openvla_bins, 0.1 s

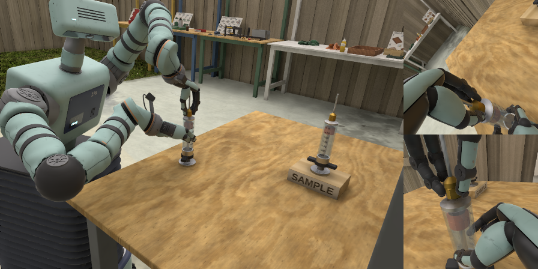R -44 11 956, 37 32 87, 86 24 -45, 17, tips 12 19 104, 12 59 105, 6 38 52. L -38 -69 924, -5 92 39, -67 26 -70, 11, tips 12 -26 105, 20 -51 106, 5 -50 106. Base. Camera 480, 5 -92 -39

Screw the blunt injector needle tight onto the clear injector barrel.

128 128 128 128 128 128 7 128 128 128 128 128 128 128 128 128 128 128 128 128 128 128 0 129 127 128 128 129 128 127 128 128 128 128 128
